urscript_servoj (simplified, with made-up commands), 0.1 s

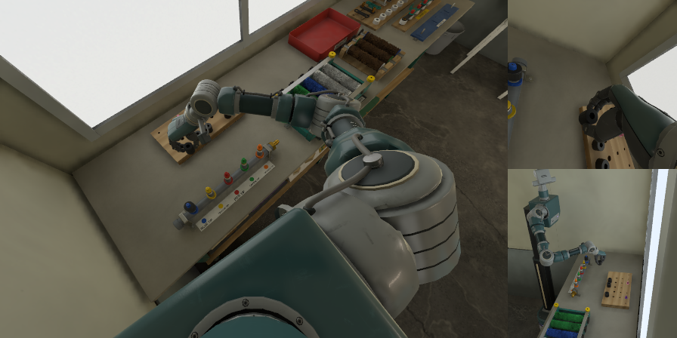R joints 42 40 -58 99 67 -56 -21, 513 -49 163, 2 0 -100, 42 91 1, 25, tips 15 26 124, 23 67 125, 6 65 125, -10 41 57, -21 41 51. Torso joints 905. Base. Head -34 66. Camera 103 -38 753, 33 -23 -91, -57 -82 0
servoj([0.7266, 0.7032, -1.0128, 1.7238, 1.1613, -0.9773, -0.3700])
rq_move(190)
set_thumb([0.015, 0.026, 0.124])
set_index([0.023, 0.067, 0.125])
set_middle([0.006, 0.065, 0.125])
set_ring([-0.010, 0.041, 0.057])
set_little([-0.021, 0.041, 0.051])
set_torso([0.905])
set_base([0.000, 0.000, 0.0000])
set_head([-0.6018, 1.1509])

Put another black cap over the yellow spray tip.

servoj([0.6974, 0.7569, -1.0305, 1.8377, 1.2255, -0.9984, -0.4728])
rq_move(229)
set_thumb([0.016, 0.040, 0.121])
set_index([0.022, 0.061, 0.124])
set_middle([0.006, 0.058, 0.123])
set_ring([-0.010, 0.043, 0.056])
set_little([-0.021, 0.042, 0.050])
set_base([0.000, 0.000, 0.0002])
